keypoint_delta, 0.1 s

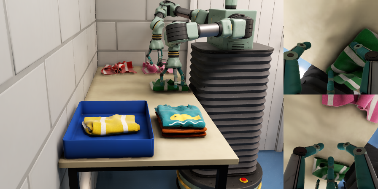R 98 397 1871, 0 100 0, 99 0 -17, 43, tips 0 -29 146, 25 14 147, -26 15 147. L 179 453 1558, 1 99 -17, -90 9 42, 116, tips 0 66 147, 57 -33 147, -57 -33 147. Base. Camera 506, 0 31 95, 100 -1 0

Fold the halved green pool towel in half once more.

R500500500t500499500i500500500m500500500 L499505515496499502504499498t500500500i500500500m500500499 B500500500
